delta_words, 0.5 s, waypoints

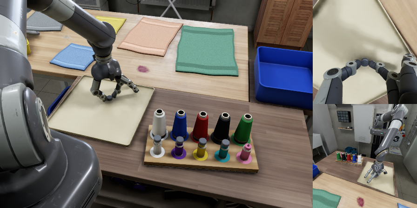R -196 766 880, -1 100 0, 86 1 51, 20, tips 0 -23 176, 30 112 168, 0 20 178, -30 111 167. Base. Camera 1620, 0 68 73, 100 0 0

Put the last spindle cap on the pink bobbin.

R right 51 up 76 near 32 close 15t500503499i500506495m500494498r500500500 B500500500
